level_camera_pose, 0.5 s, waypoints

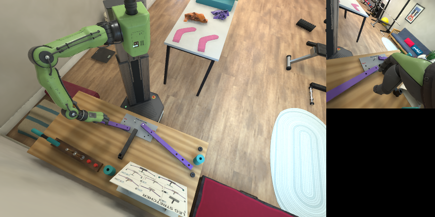R -357 945 411, -1 100 0, 98 1 22, 44, tips 15 17 125, 21 77 125, 4 76 125, -13 76 122. Base. Camera 1139, 5 88 48, 100 -5 0
R411736353499600500598501522044t500500500i500500500m500500500r500500500 B500500500

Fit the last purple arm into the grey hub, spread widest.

Rt500499500 B484501454
